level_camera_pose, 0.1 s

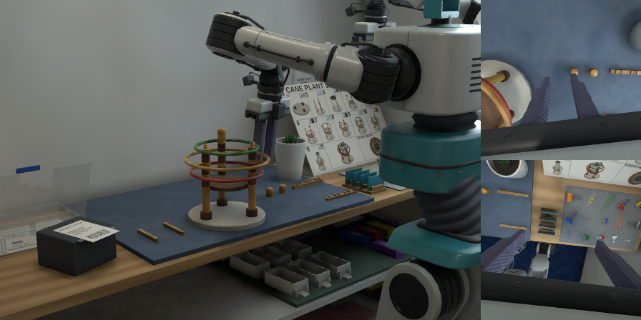R 379 248 1894, 0 100 0, 78 0 63, 128. L 60 430 1700, -9 99 7, 64 1 77, 34. Base. Camera 552, 0 25 97, 100 0 0
R595562724500600500578500563128 L515607675491599507564501577034 B500500500

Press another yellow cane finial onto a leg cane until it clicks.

L519617679493600506565500576034
